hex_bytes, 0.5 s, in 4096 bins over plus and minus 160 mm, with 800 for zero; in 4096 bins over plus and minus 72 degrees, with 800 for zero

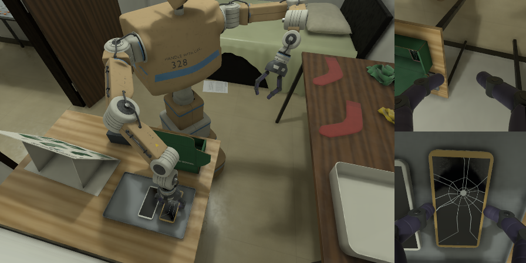R -112 876 286, -1 100 -7, 97 -1 -25, 60, tips 0 -40 146, 0 37 146. L 296 631 697, -33 86 -39, 94 29 -16, 40, tips 0 29 146, 0 -28 147. Base. Camera 895, 0 79 61, 100 0 0

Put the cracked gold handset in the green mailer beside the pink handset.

80D8725CB7FB8027B9A418008008008008008007FD7FD802800800800AEB800800800800800800800800800
